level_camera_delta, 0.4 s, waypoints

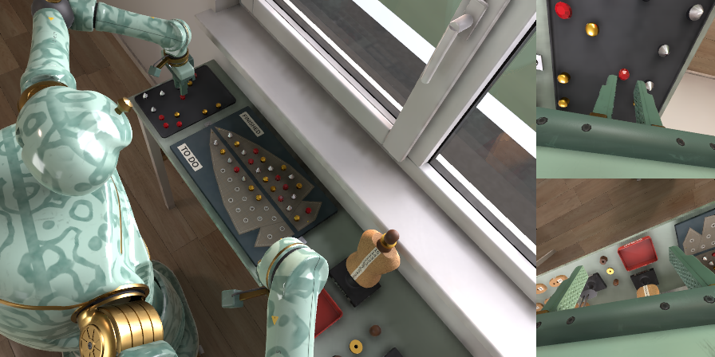R 74 753 168, 0 100 0, -44 0 90, 110. L -197 1015 892, -2 100 1, -59 -1 80, 25. Base. Camera 1847, 6 87 49, 100 -7 0

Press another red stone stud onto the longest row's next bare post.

R500500500 L501533500 B500500500
